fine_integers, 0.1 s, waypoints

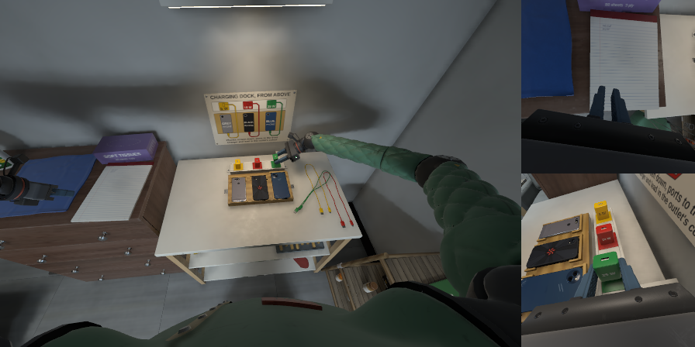R 839 -165 875, 1 83 -56, 100 -1 0, 38. L 568 620 1067, 46 -13 -88, -26 -96 1, 13. Base. Head -6 50. Camera 138 -5 1611, 63 -7 -77, -10 -99 0
83911,-16512,87470,-16415,-16297,-8743,3754,56784,61970,106715,29513,-3945,7425,1259,0,0,0,-1049,8721

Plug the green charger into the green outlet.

83802,-16512,86825,-16528,-16262,-8719,0,56800,61966,106707,29464,-4134,7516,1259,-6,-3,-3,-1004,8585
